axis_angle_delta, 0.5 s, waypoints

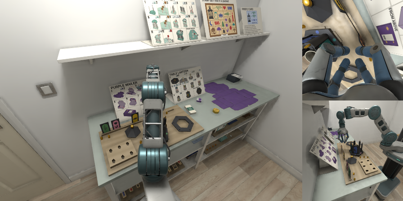R 570 -367 187, 0 1 -100, -1 -100 -1, 26, tips 0 -22 158, 23 0 158, 0 23 157, -23 0 157. Base. Camera 7 107 752, 63 -52 -58, -64 -77 0

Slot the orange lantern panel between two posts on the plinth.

position: 2.7 -2.2 -2.5; rotation: -0.01 0.00 -1.00 47.4; gripper: 2.6; thumb: 0.0 0.0 0.0; index: 0.0 0.0 0.0; middle: 0.0 0.0 0.0; ring: -0.1 0.0 0.0
base: 0.0 0.0 0.0
